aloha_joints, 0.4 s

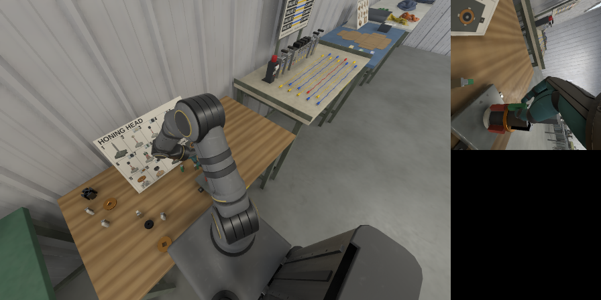R joints 22 33 25 117 -56 78 121, 344 -121 124, -45 -9 -89, 0 -99 10, 7, tips 12 26 105, 13 55 106, 6 37 58. Torso joints 578. Base. Camera -8 105 762, 42 -43 -80, -72 -70 0
[0.392, 0.571, 0.437, 2.044, -0.975, 1.357, 2.103, 0.09, 0.012, 0.026, 0.105, 0.013, 0.055, 0.106, 0.006, 0.037, 0.058, 0.578, 0.000, 0.000, 0.000]

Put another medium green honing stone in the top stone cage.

[0.396, 0.589, 0.427, 1.863, -0.851, 1.501, 2.053, 0.21, 0.013, 0.018, 0.104, 0.013, 0.061, 0.105, 0.006, 0.036, 0.061, 0.578, 0.000, 0.000, 0.000]
